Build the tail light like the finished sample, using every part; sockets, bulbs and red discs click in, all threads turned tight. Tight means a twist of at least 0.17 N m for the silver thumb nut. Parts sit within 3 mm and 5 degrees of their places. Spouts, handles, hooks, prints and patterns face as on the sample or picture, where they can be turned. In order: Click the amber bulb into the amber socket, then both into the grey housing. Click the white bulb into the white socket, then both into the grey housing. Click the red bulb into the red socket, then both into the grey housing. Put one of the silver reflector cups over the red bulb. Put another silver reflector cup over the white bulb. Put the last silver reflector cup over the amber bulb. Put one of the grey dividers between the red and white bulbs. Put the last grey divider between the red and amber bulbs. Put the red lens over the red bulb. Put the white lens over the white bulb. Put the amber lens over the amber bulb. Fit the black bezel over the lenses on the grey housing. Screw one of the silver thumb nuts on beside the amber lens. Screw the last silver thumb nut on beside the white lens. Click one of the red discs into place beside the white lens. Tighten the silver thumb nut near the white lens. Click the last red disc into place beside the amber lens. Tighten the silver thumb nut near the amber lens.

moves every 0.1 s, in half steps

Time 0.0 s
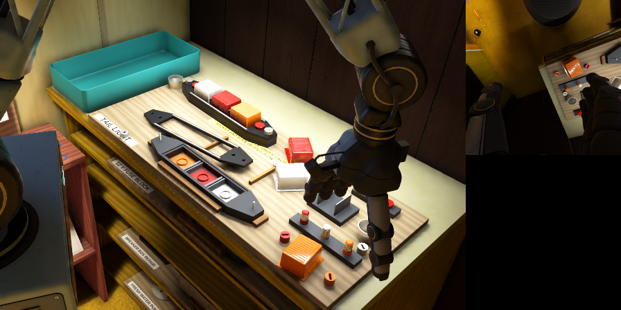C537 R552646398500600500469500595152t500408676i530590678m500590678r470590678e472494400

hold
B501500504
B505500513
B510500527
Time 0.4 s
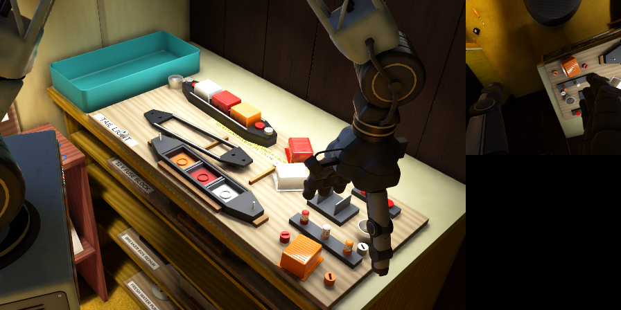C537 R552646400500600500467500594152t500408676i530590678m500590678r470590678e472494401

B515501540
R501500504 B520501552
R499500504 B523501561
B526502568
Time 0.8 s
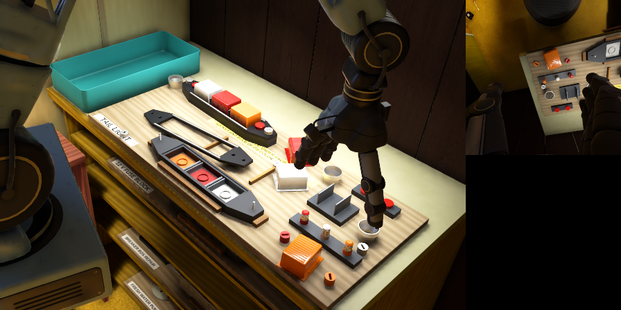C537 R553647428500600500452500588152t500408676i530590678m500590678r470590678e474494413

B527502573
B528502573
R500500500 B527502571
B526502569
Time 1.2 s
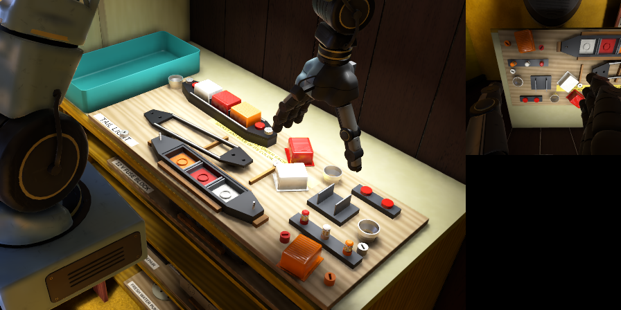C537 R547647463500600500435500576152t500408676i530590678m500590678r470590678e472494432

B523502562
B520501552
B516501541
B511501529
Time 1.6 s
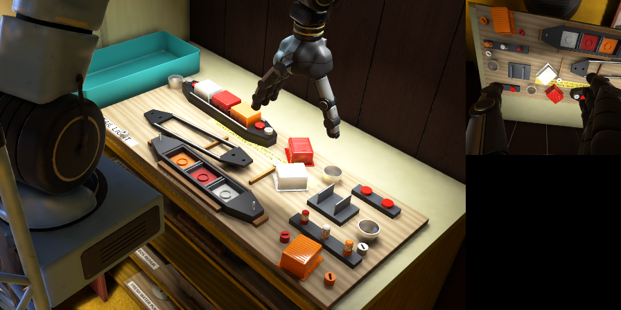C537 R538647486500600500425500566152t500408676i530590678m500590678r470590678e469494445

R501498498 B506500516
R501498496
hold
hold
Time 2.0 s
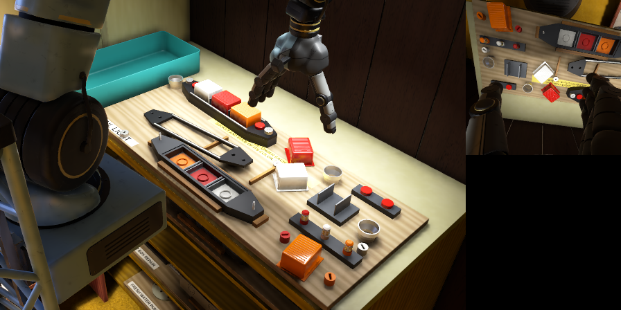C537 R538646488500600500424500564152t500408676i530590678m500590678r470590678e468494447

hold
Ri500501500r500501500
Ri500507497r500507497
Ri500517491r500517491
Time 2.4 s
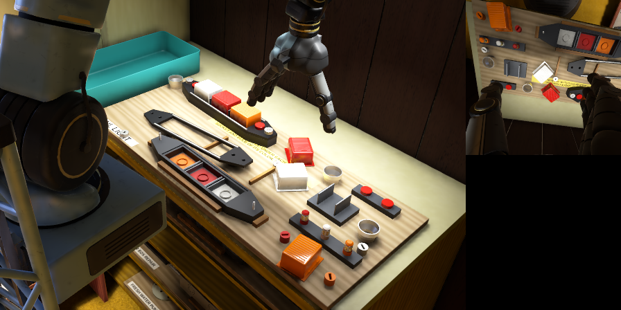C537 R538646488500600500424500564152t500408676i530592678m500590678r470592678e468494447

Ri500523487r500523487
Ri500517490r500517490
Ri500516489r500516489
Ri500513490r500513490
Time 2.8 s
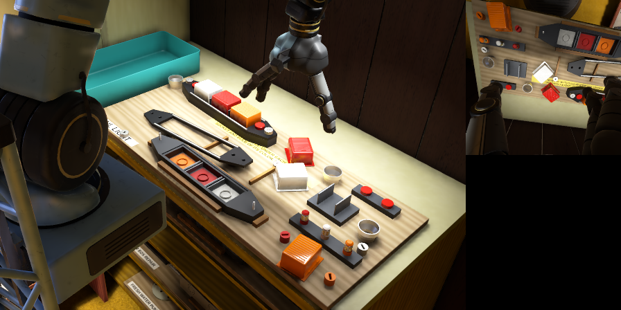C537 R537646488500600500424500564152t500407676i530615665m500590678r470615665e468494447

hold
hold
R501502496t500502500m500498500
R504504495500502500500t500506500m500495500
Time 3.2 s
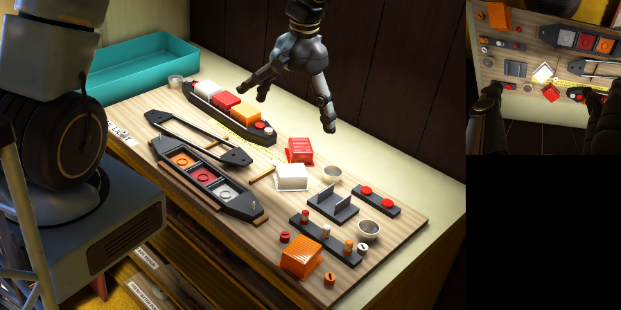C537 R538647487500600500424500565152t500409676i530624657m500589678r470624657e468494447

R506506489500504500500t500508500m500492500
R509508486500504500500t500510500m500490500
R511514480500506500500t500510499m500490499
R514518475500508500500t500509499m500490499
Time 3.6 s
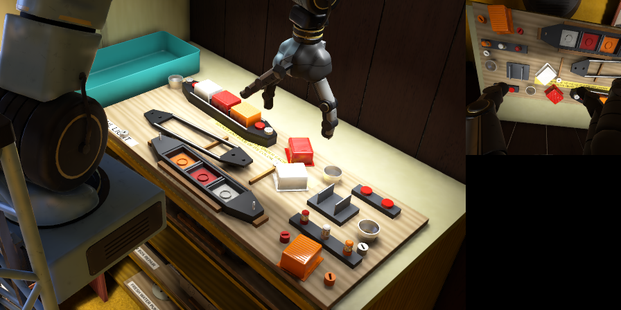C537 R539649484500600500426500567132t500421676i530624657m500576678r470624657e470494447

R516522469502512501500t500507500m500490500
R520524462502514501500t500506500m500490500
R522528457502516501500t500506500m500489500
R525530454502520501500t500507500m500489500
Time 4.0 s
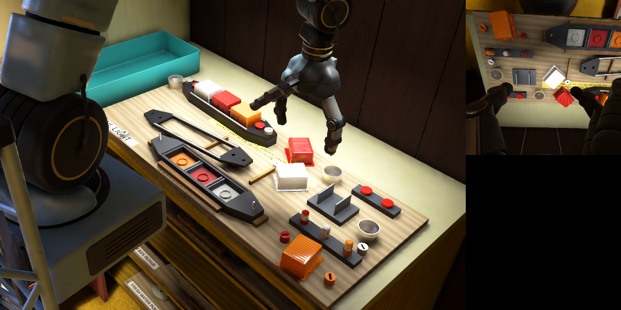C537 R543654477499600501433499574114t500427676i530624657m500565678r470624657e475496447

R526532452501522503500t500508500m500489500
R527532450502524501500t500508499m500489500
R527534448502524501500t500509500m500488500e534516505
R527534448500526500500t500509500m500488500e534518505
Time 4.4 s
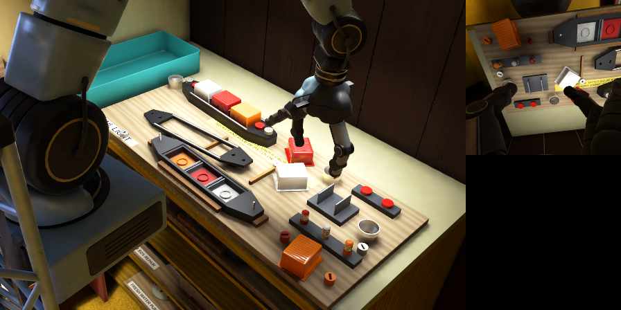C537 R549660467498600503446497584092t500436676i530624657m500551678r470624657e482499447

R527534448500526500500t500509500m500488500e538518500
R527534450502526501500t500509500m500488500e542518494
R527534448502526501500t500509500m500488500
R527534448502526501500t500509500m500488500
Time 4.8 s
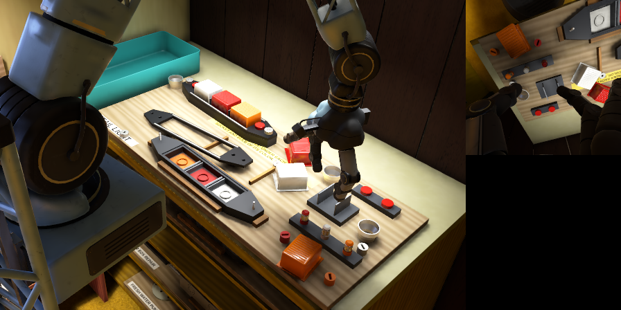C537 R555669455498600504465496594065t500447676i530624657m500535678r470624657e491503447

R527534450502524501500t500510500m500490500
R527534450502524501500t500511500m500495500
R526532452503522499500t500512500m500497500
R526532452503520499500t500512500m500498500
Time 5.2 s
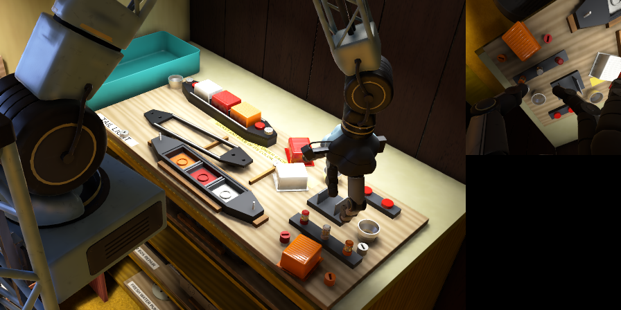C537 R561676445499600506481494598045t500459676i530624657m500528678r470625657e501507443

R523528455503518499500t500512500e538520487
R521526461500516500500t500503499m500495499e533520489
R517522468500512500500t500511497i500497502m500482494r500497502e529516488
R515518471500510500500t500503500i500500499m500501500r500500499e525512487
